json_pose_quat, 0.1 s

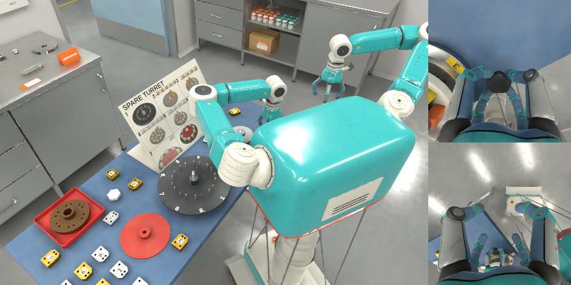R 337 -286 168, 0 0 -100, -71 71 0, 71, tips 0 -42 123, 42 0 123, 0 42 123, -42 0 123. L 357 -38 53, 1 -1 -100, 67 -74 1, 32, tips 0 21 122, 23 0 122, 0 -24 122, -22 0 123. Base. Camera -421 544 908, 66 -28 -70, -40 -91 -2
{"right": {"position": [0.337, -0.286, 0.168], "rotation": [0.001, 0.383, -0.924, -0.002], "gripper": 0.071, "thumb": [0.000, -0.042, 0.123], "index": [0.042, 0.000, 0.123], "middle": [0.000, 0.042, 0.123], "ring": [-0.042, 0.000, 0.123]}, "left": {"position": [0.357, -0.038, 0.053], "rotation": [0.005, 0.932, 0.362, 0.002], "gripper": 0.032, "thumb": [0.000, 0.021, 0.122], "index": [0.023, 0.000, 0.122], "middle": [0.000, -0.024, 0.122], "ring": [-0.022, 0.000, 0.123]}, "base": [0.000, 0.000, 0.000]}

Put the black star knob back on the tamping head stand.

{"right": {"thumb": [0.000, -0.042, 0.124], "middle": [0.000, 0.043, 0.122], "ring": [-0.043, 0.000, 0.123]}, "left": {"position": [0.356, -0.038, 0.104], "rotation": [0.005, 0.932, 0.361, 0.002], "gripper": 0.017, "thumb": [0.000, -0.007, 0.105], "index": [-0.014, 0.000, 0.096], "middle": [0.000, 0.015, 0.095], "ring": [0.015, 0.000, 0.096]}}
